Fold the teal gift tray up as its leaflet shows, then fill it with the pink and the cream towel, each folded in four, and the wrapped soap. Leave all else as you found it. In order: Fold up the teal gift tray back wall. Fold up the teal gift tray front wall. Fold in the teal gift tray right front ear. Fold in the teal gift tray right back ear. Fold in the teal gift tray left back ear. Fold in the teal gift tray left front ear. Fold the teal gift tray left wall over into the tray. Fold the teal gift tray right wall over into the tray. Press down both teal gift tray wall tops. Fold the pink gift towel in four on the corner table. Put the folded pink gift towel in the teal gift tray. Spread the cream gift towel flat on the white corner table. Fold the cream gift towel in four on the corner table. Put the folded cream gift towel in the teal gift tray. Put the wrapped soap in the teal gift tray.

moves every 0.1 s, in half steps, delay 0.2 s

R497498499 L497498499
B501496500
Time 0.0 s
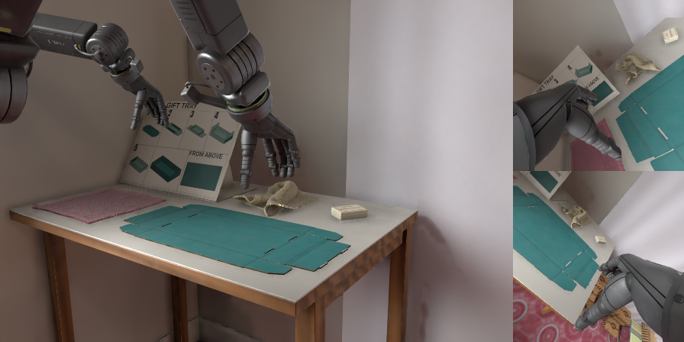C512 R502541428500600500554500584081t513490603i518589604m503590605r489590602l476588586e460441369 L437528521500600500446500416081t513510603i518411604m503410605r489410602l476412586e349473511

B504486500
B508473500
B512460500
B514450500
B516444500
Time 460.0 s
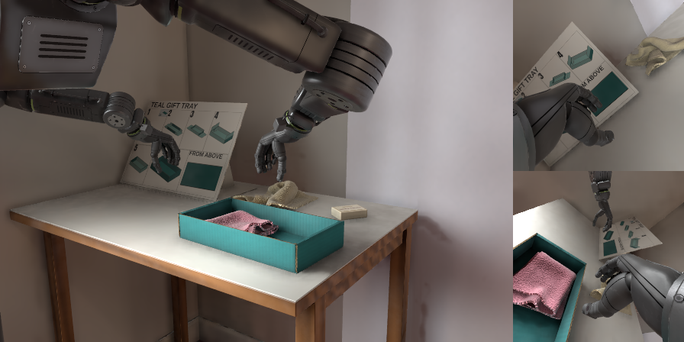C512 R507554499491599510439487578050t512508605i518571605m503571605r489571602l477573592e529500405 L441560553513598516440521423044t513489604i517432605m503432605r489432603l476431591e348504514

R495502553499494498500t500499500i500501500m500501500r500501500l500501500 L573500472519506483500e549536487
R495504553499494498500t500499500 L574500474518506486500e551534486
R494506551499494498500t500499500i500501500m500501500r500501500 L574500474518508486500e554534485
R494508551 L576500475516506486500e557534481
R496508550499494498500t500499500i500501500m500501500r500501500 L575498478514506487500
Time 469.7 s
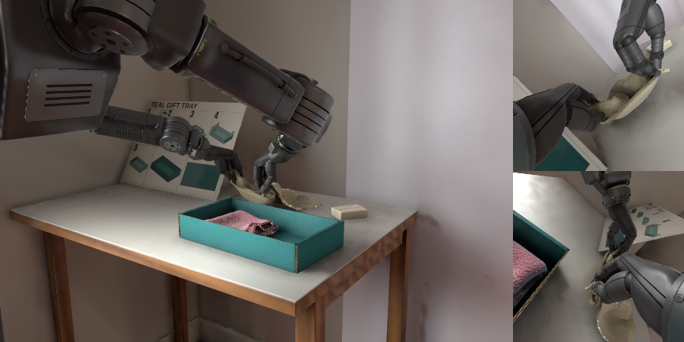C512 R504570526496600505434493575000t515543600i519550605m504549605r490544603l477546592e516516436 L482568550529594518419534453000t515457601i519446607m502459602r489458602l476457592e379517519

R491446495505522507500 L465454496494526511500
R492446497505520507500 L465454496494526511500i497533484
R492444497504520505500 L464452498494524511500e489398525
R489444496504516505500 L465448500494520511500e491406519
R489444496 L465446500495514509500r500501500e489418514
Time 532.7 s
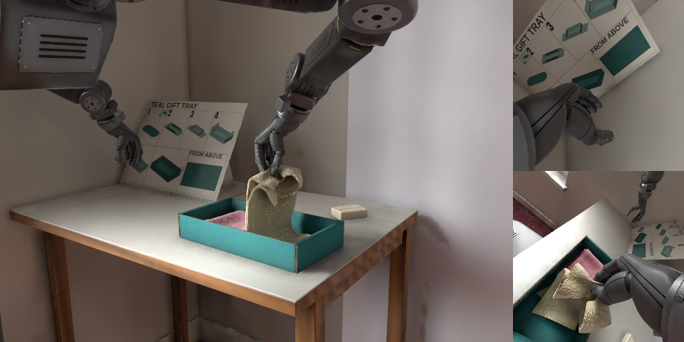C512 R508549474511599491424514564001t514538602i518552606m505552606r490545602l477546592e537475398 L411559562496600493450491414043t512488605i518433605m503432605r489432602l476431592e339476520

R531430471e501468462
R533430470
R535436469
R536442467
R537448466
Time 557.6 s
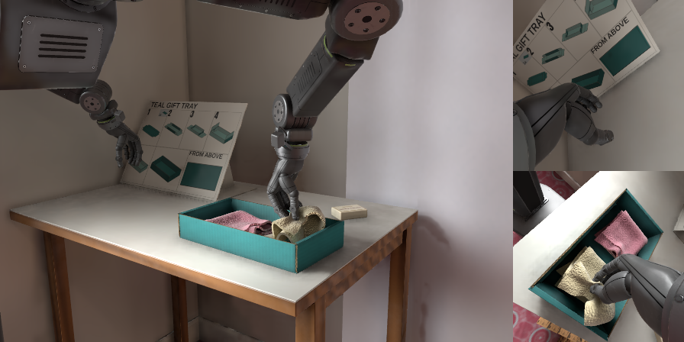C512 R518569464541585466435553555000t515538602i519552606m503547605r490542602l477544592e535475411 L411559562496600493450491414043t512488605i518433605m503432605r489432602l476431592e339476520

R490504507
R488504508
R488504508
R489504505
R489504505
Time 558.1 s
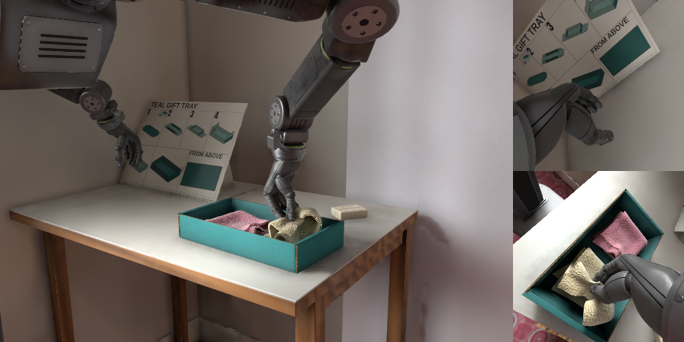C512 R516570466541585466435553555000t515538602i519552606m503547605r490542602l477544592e535476413 L411559562496600493450491414043t512488605i518433605m503432605r489432602l476431592e339476520

R490504507
R490504507
R490504507
R489504505
R491502504
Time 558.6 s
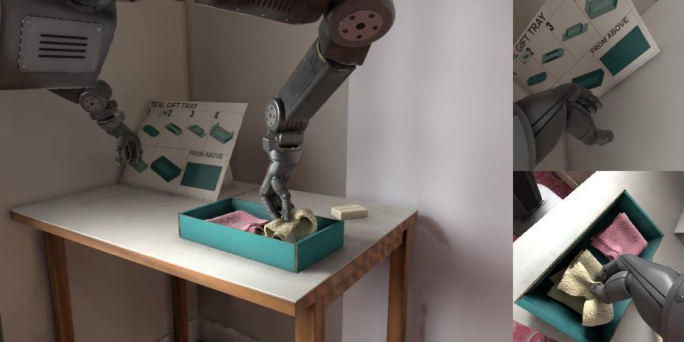C512 R514571468541585466435553555000t515538602i519552606m503547605r490542602l477544592e534477415 L411559562496600493450491414043t512488605i518433605m503432605r489432602l476431592e339476520

R495502502
hold
hold
hold
R499498498
R497496499
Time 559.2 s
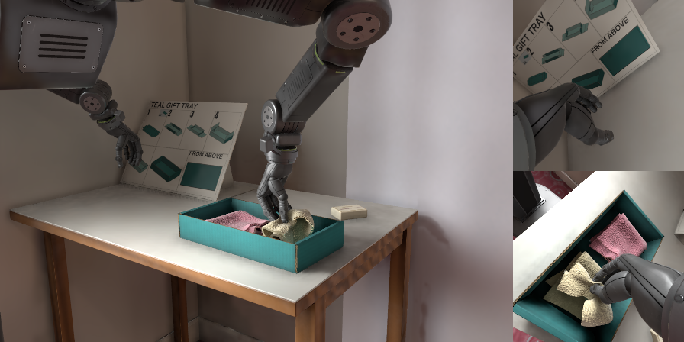C512 R513571469541585466435553555000t515538602i519552606m503547605r490542602l477544592e533478417 L411559562496600493450491414043t512488605i518433605m503432605r489432602l476431592e339476520

R497492499
R496488500501500502500
R496484502
R495480502502500504500
R493474503503500503500
R493470503503500503500
R493464503504500505500
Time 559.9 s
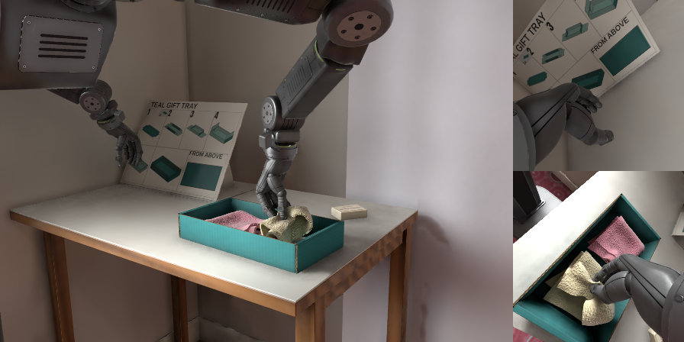C512 R512569469540585466435552555000t515538602i519552606m503547605r490542602l477544592e534477416 L411559562496600493450491414043t512488605i518433605m503432605r489432602l476431592e339476520

R493460503
R495456502504500505500e506476489
R496452502505500507500
R499446498506500508500
R501442497506500508500
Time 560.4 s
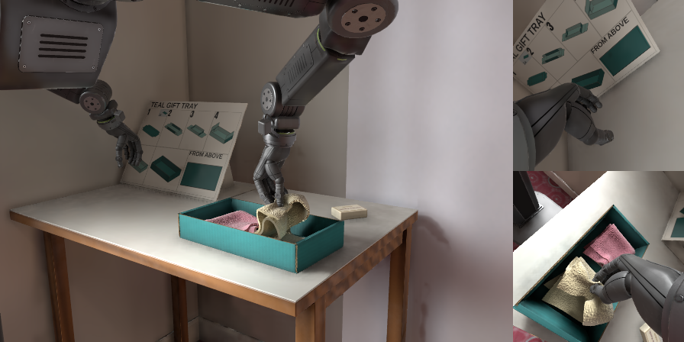C512 R510562470538587469433549556000t515539602i519552606m503548605r490542602l477544592e535474414 L411559562496600493450491414043t512488605i518433605m503432605r489432602l476431592e339476520

R504438494506500508500
R504436494506500508500
R508434492506500508500
R506432493509500509500
R506432493509500509500
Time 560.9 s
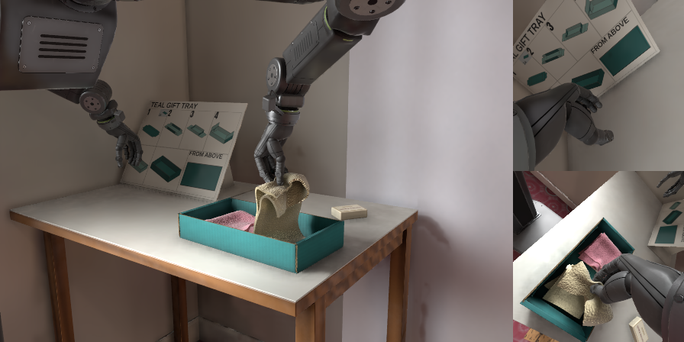C512 R511551470533590473431543558000t515539602i519552606m503548605r490542602l477544592e536469407 L411559562496600493450491414043t512488605i518433605m503432605r489432602l476431592e339476520

R504432494509500509500e503474468 Le503502501
R503430497506504508500
R500428500505506507500
R497424503505510507500
R494422507504512505500
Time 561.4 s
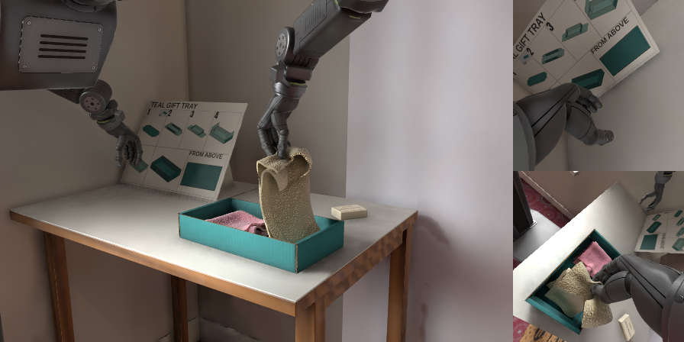C512 R512538469527594478428535561000t515539602i519552606m503548605r490542602l477544592e537464400 L411559562496600493450491414043t512488605i518433605m503432605r489432602l476431592e339476520

R493426510504512505500
R490434513504512505500
R489450514504514505500
R486466517504516505500
R483480521503522503500
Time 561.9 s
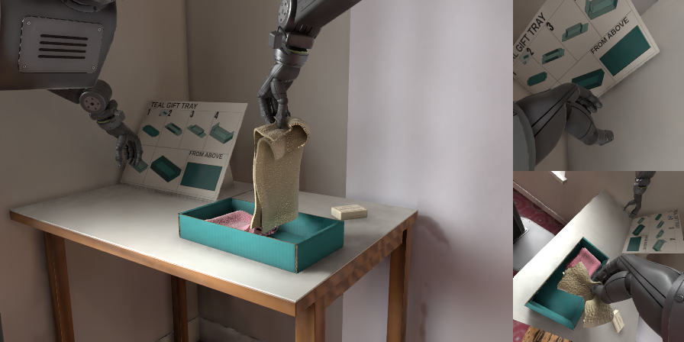C512 R511525471522595479431531566000t515539602i519552606m503548605r490542602l477544592e537460396 L411559562496600493450491414043t512488605i518433605m503432605r489432602l476431592e339476520

R480486524503524501500
R474490531503526501500
R470492535503528501500e495484539
R466494541503528501500m501486493
R463494545503528501500
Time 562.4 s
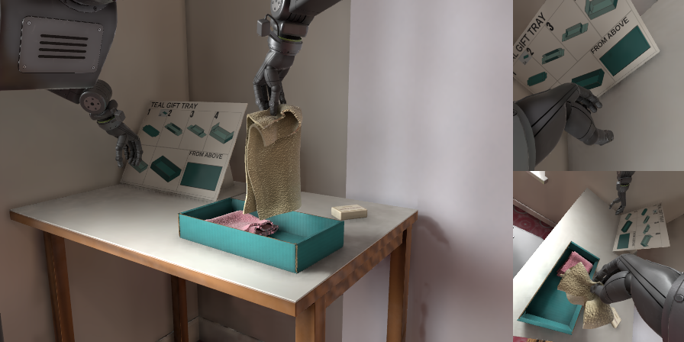C512 R507519476517596478442527576000t515539602i519552606m503548605r490542602l477544592e537458399 L411559562496600493450491414043t512488605i518433605m503432605r489432602l476431592e339476520

R460494548501528502500
R456494550503528501500
R454494553503526501500
R454496553503526501500
R454496553503528501500
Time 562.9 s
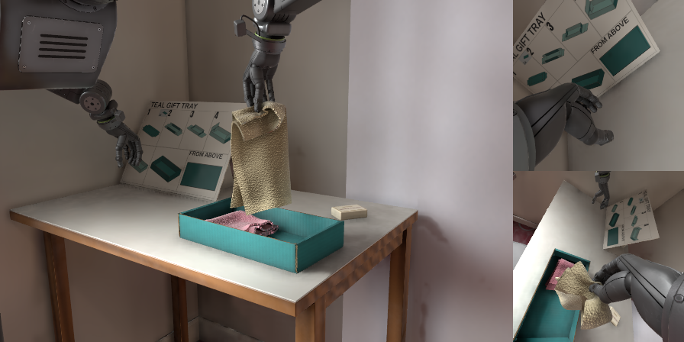C512 R501518484512596477455527586000t518539602i519552606m507549606r490542602l477544592e536456409 L411559562496600493450491414043t512488605i518433605m503432605r489432602l476431592e339476520

R454498553503528501500e475486568
R455498553503528501500
R457498552503528501500
R461496550503528501500
R463496549503528501500
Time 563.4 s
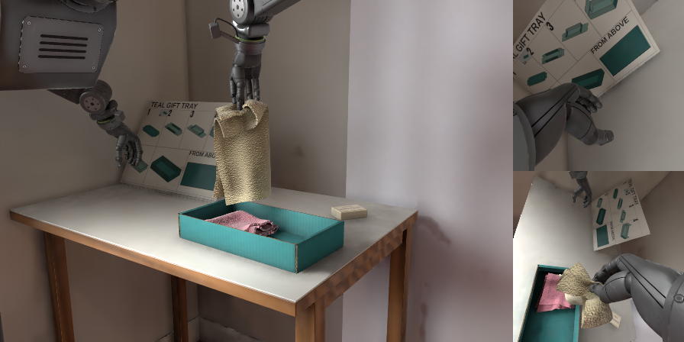C512 R491517496507597476474525593000t517539602i519552606m507549606r490542602l477544592e532453422 L411559562496600493450491414043t512488605i518433605m503432605r489432602l476431592e339476520

R466498548502528499500
R467500545502526499500
R469502544502526499500
R471502543500528500500
R472502545500528500500
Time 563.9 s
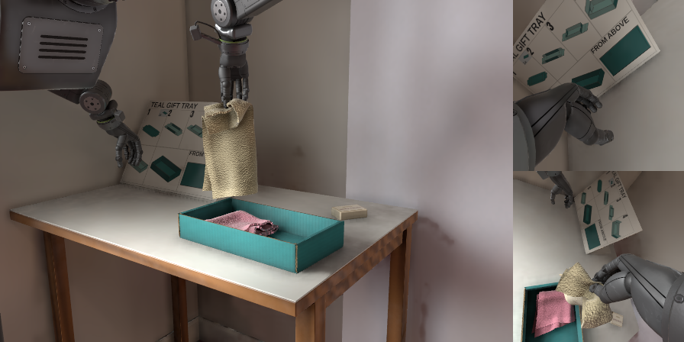C512 R483517507502597475492525597000t517539602i519552606m507549606r490542602l477544592e526452433 L411559562496600493450491414043t512488605i518433605m503432605r489432602l476431592e339476520

R474504544500528500500e460498553
R474504544502528499500
R474506544502528499500
R474506544502528499500
R473508543502528499500
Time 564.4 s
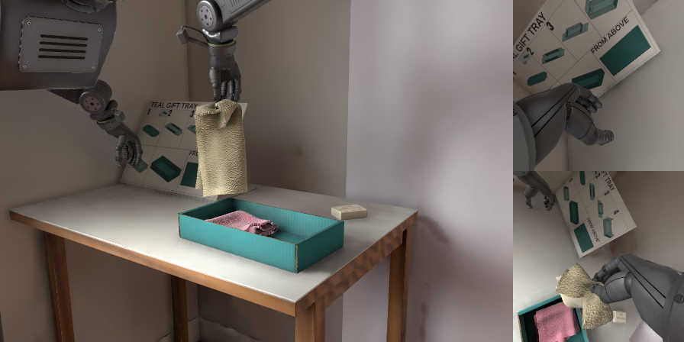C512 R478518516497597475511525596000t517539602i519552606m507549606r490542602l477544592e519452443 L411559562496600493450491414043t512488605i518433605m503432605r489432602l476431592e339476520

R472508541502526499500
R472510541502526499500
R471510539501526502500
R470512535501526502500
R470512531500524500500
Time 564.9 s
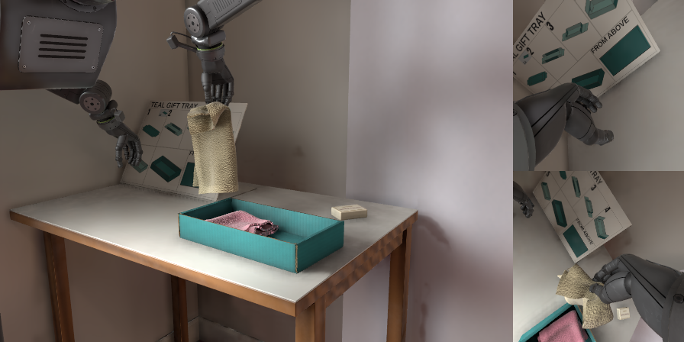C512 R473520524494597476527525593000t517539602i519552606m508549606r490542602l477544592e510453452 L410559562496600493450491414043t512488605i518433605m503432605r489432602l476431592e339476520

R471514528502522499500
R474518525502518499500
R475520522502516499500e458510528
R478522519502514499500e462512523
R479520516502512499500
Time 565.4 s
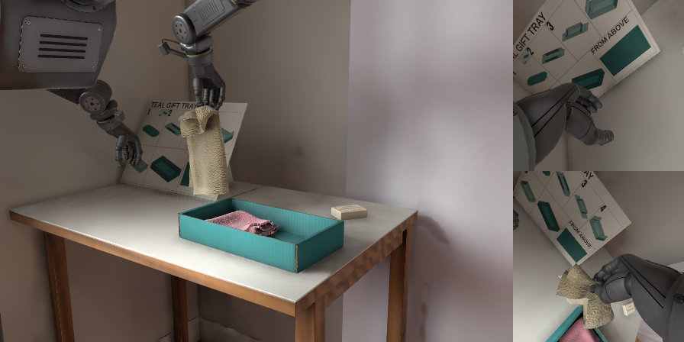C512 R466523532489597478543525587000t516539602i519551606m508550606r490542602l477544592e502456459 L410559562496600493450491414043t512488605i518433605m503432605r489432602l476431592e339476520

R482518513500510500500
R484518509500508500500
R488514508
R490512507503506501500e486520508
R493508503e493526505
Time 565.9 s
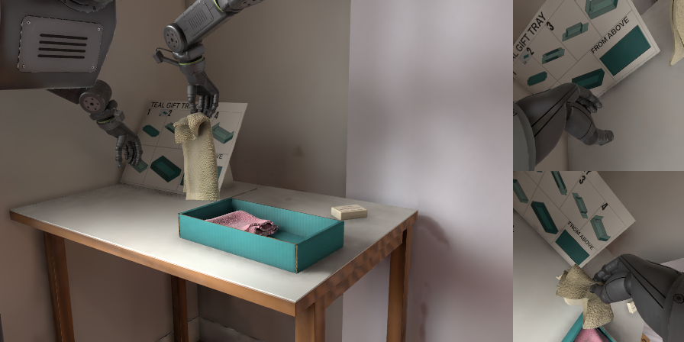C512 R462527536488597479550525583000t516539602i519551606m508550606r490543602l477544592e495459463 L410559562496600493450491414043t512488605i518433605m503432605r489432602l476431592e339476520

Re495526504
R497502499500502500500
hold
hold
hold
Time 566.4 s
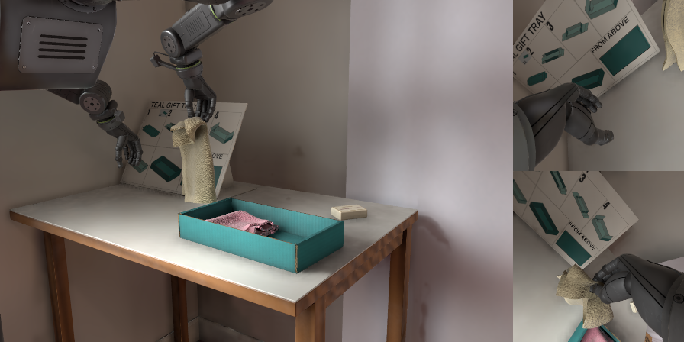C512 R460529538487597480552524582000t516539602i519551606m508550606r490543602l477544592e494462464 L411559562496600493450491414043t512488605i518433605m503432605r489432602l476431592e339476520

hold
hold
hold
R502498495
hold
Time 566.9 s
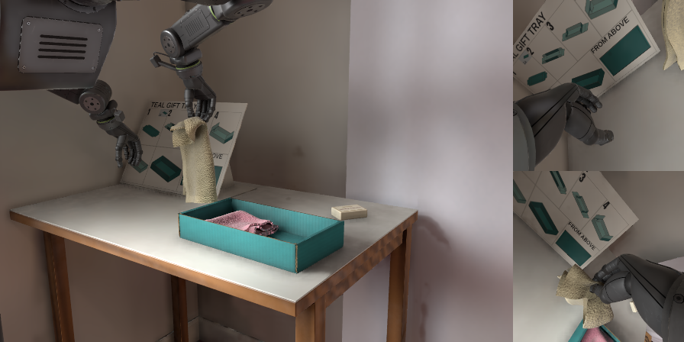C512 R460529538487597479552524582000t516539602i519551606m508550606r490543602l477544592e494463464 L410559562496600493450491414043t512488605i518433605m503432605r489432602l476431592e339476520

hold
hold
hold
hold
hold
hold
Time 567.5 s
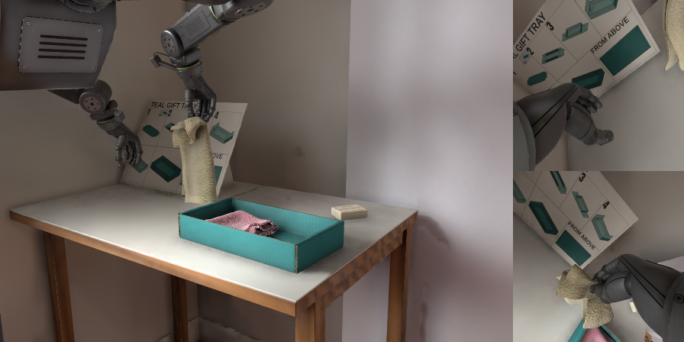C512 R460529537487597479552524582000t516539602i519551606m508550606r490543602l477544592e494462464 L411559562496600493450491414043t512488605i518433605m503432605r489432602l476431592e339476520

hold
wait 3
R500500496
R499504494
R498510490
R496516486
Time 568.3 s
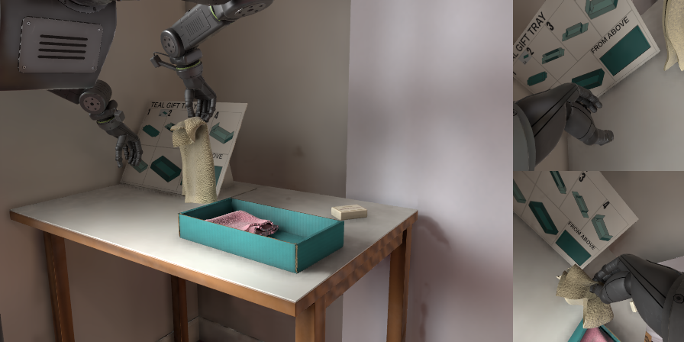C512 R460529537487597479552524582000t516539602i519551606m508550606r490543602l477544592e494462464 L410559562496600493450491414043t512488605i518433605m503432605r489432602l476431592e339476520

R493522484
R488528479
R486534473
R484536468
R479536463
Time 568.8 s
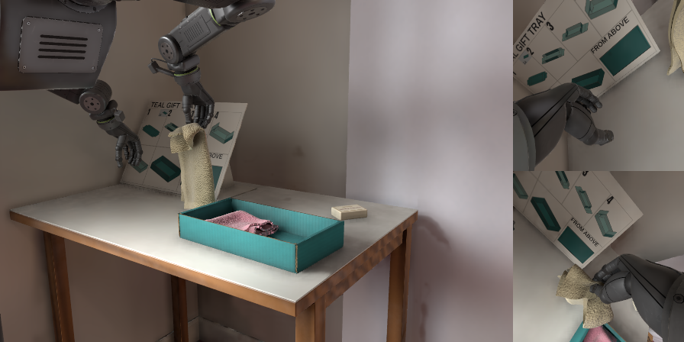C512 R459533535487597479552524582000t516539602i519551606m508550606r490543602l477544592e495464464 L411559562496600493450491414043t512488605i518433605m503432605r489432602l476431592e339476520

R478534460
R474532457
R473530455
R473530455
R473532455498500501500
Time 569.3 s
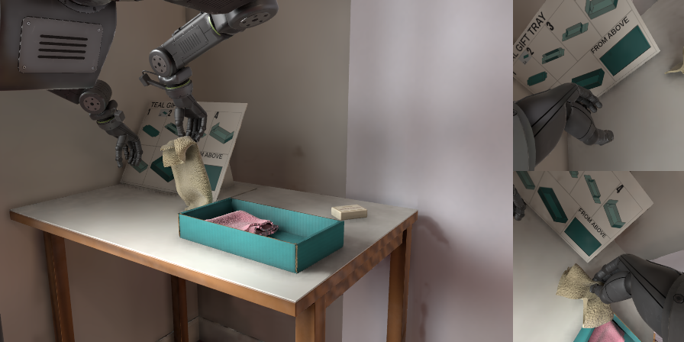C512 R454541528487597480552524582000t516539602i519551606m508550606r490543602l477544592e496467463 L410559562496600493450491414043t512488605i518433605m503432605r489432602l476431592e339476520

R474532457e496514502
R474532457e495514502
R477532458498500501500e495510502
R477532458e497516499
R474534457e497518499
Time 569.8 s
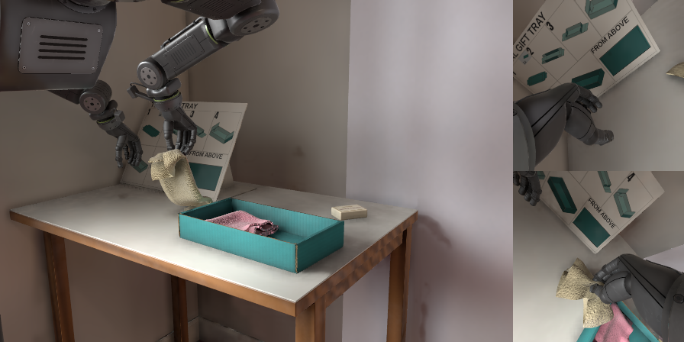C512 R449547520487597479552525582000t516539602i519551606m508550606r490543602l477544592e496470463 L411559562496600493450491414043t512488605i518433605m503432605r489432602l476431592e339477520

R475534459499500503500e496524500
R475534459497500503500e496524500
R476534460e494522501
R477536458496500502500
R477536458496500502500
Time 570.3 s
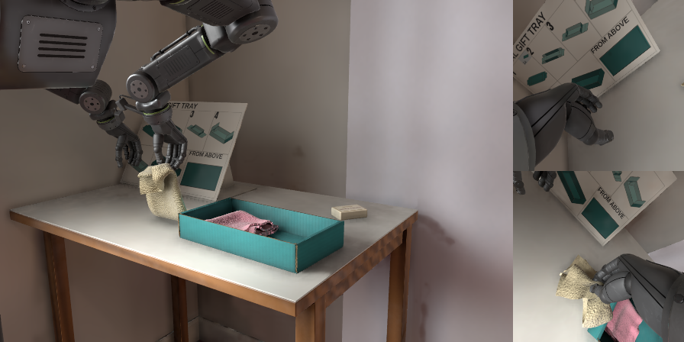C512 R444554512486596478552526581000t516539602i519551606m508550606r490543602l477544592e496473463 L411559562496600493450491414043t512488605i518433605m503432605r489432602l476431592e339476520

R477534458496500502500
R475534459495500502500
R476534460495500504500
R476534460495500504500e497540493
R479530461495500504500e497536493
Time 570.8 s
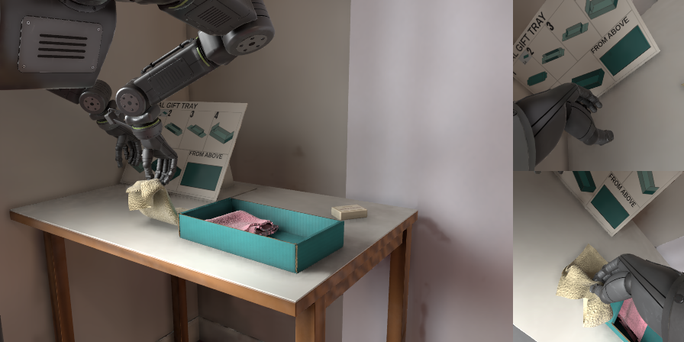C512 R439561504485596475551529581000t516539602i519551606m508550606r490543602l477544592e494478463 L410559562496600493450491414043t512488605i518433605m503432605r489432602l476431592e339476520

R480526465495502502500
R484520470495502502500
R487516475e498526495
R490512483
R494508487499500503500
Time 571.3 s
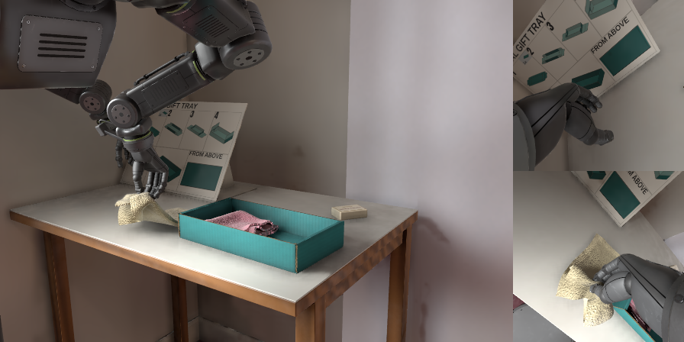C512 R435567498482594472551533579000t516539602i519551606m508550606r490543602l477544592e493484462 L411559562496600493450491414043t512488605i518433605m503432605r489432602l476431592e339476520

hold
hold
hold
hold
R501500497
R502502499
